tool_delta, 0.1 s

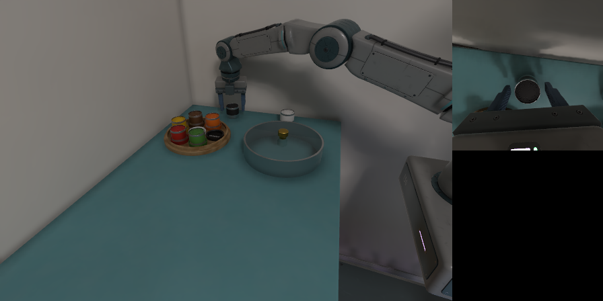R 6 396 898, 2 99 12, 99 0 -16, 72. Base. Camera 1294, -3 55 83, 100 5 0

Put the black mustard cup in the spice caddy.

R500499504500500500500 B500500500
